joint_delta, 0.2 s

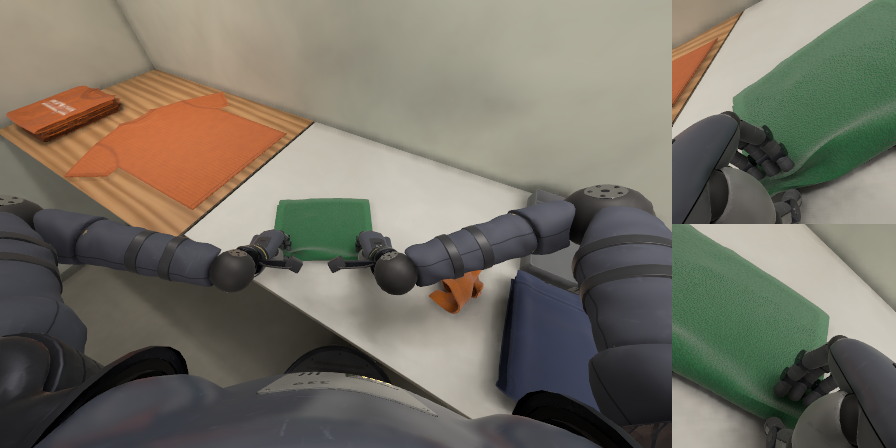R joints 79 28 -117 129 18 -81 116, 410 -31 17, 9 14 -99, 99 8 10, 23, tips 16 34 121, 21 70 125, 4 75 124, -13 76 121, -28 78 109. L joints 75 57 -118 140 7 -75 110, 392 173 17, 11 -11 -99, -99 -8 -10, 19, tips 16 -38 120, 21 -70 124, 4 -74 124, -13 -76 121, -27 -78 109. Torso joints 663. Base. Head 6 54. Camera 122 7 564, 58 6 -81, 10 -100 0

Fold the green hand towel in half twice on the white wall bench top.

R497499498495492502501497t499487503i500502501m500498501r500496500l500497500 L497499500496493501501501t499516504i500498501m500501501r500503500l500502500 B500500500
